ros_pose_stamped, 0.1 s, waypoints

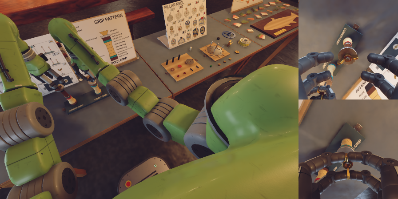R 640 0 953, -1 0 -100, -77 -64 0, 0, tips 18 -10 130, 18 6 130, -18 8 131, -18 -8 131. L 644 156 1005, 0 1 -100, 87 50 1, 53, tips 18 38 130, 18 -31 130, -18 -37 130, -18 31 131. Base. Camera 95 -35 1458, 46 -27 -85, -51 -86 0
right_pose: {position: {x: 0.6405, y: 0.0000, z: 0.9534}, orientation: {x: 0.906, y: -0.422, z: -0.002, w: 0.001}}
right_gripper: {position: 0.0000}
right_thumb: {thumb_x: 0.0184, thumb_y: -0.0097, thumb_z: 0.1300}
right_index: {index_x: 0.0184, index_y: 0.0058, index_z: 0.1304}
right_middle: {middle_x: -0.0184, middle_y: 0.0075, middle_z: 0.1307}
right_ring: {ring_x: -0.0184, ring_y: -0.0077, ring_z: 0.1310}
left_pose: {position: {x: 0.6436, y: 0.1559, z: 1.0053}, orientation: {x: 0.500, y: 0.866, z: 0.003, w: 0.000}}
left_gripper: {position: 0.0525}
left_thumb: {thumb_x: 0.0178, thumb_y: 0.0379, thumb_z: 0.1304}
left_index: {index_x: 0.0184, index_y: -0.0306, index_z: 0.1304}
left_middle: {middle_x: -0.0184, middle_y: -0.0372, middle_z: 0.1299}
left_ring: {ring_x: -0.0184, ring_y: 0.0305, ring_z: 0.1307}
base: {forward: 0.0000, left: 0.0000, turn_left: 0.000}

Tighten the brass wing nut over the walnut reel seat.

right_pose: {position: {x: 0.6427, y: 0.0021, z: 0.9544}, orientation: {x: 0.910, y: -0.415, z: 0.000, w: -0.001}}
right_thumb: {thumb_x: 0.0184, thumb_y: -0.0046, thumb_z: 0.1264}
right_index: {index_x: 0.0184, index_y: -0.0042, index_z: 0.1240}
right_middle: {middle_x: -0.0184, middle_y: -0.0029, middle_z: 0.1244}
right_ring: {ring_x: -0.0184, ring_y: 0.0043, ring_z: 0.1243}
left_pose: {position: {x: 0.6375, y: 0.1809, z: 1.0206}, orientation: {x: 0.458, y: 0.889, z: 0.003, w: 0.000}}
left_gripper: {position: 0.0462}
left_thumb: {thumb_x: 0.0187, thumb_y: 0.0312, thumb_z: 0.1310}
left_index: {index_x: 0.0184, index_y: -0.0310, index_z: 0.1303}
left_middle: {middle_x: -0.0184, middle_y: -0.0320, middle_z: 0.1306}
left_ring: {ring_x: -0.0184, ring_y: 0.0313, ring_z: 0.1305}
base: {forward: 0.0005, left: 0.0000, turn_left: 0.000}
